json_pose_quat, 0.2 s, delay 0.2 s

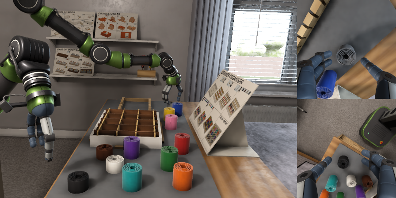R 359 -396 138, 0 0 -100, -60 80 0, 73, tips 0 -45 146, 12 44 146, -12 44 146. L 761 438 63, 0 0 -100, 81 58 0, 70, tips 0 44 145, 12 -43 146, -12 -43 147. Base. Camera 607 -985 415, 1 97 -24, 100 0 4
{"right": {"position": [0.359, -0.396, 0.138], "rotation": [0.002, 0.319, -0.948, -0.001], "gripper": 0.073, "thumb": [0.000, -0.045, 0.146], "index": [0.012, 0.044, 0.146], "middle": [-0.012, 0.044, 0.146]}, "left": {"position": [0.761, 0.438, 0.063], "rotation": [0.001, 0.457, 0.889, 0.000], "gripper": 0.070, "thumb": [0.000, 0.044, 0.145], "index": [0.012, -0.043, 0.146], "middle": [-0.012, -0.043, 0.147]}, "base": [0.000, 0.000, 0.000]}

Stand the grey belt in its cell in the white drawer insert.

{"right": {"position": [0.359, -0.396, 0.137], "thumb": [0.000, -0.045, 0.145], "index": [0.012, 0.045, 0.146], "middle": [-0.012, 0.045, 0.146]}, "left": {"position": [0.761, 0.438, 0.044], "rotation": [0.001, 0.456, 0.890, -0.001], "gripper": 0.054, "thumb": [0.000, 0.036, 0.145], "index": [0.012, -0.035, 0.146], "middle": [-0.012, -0.035, 0.147]}}
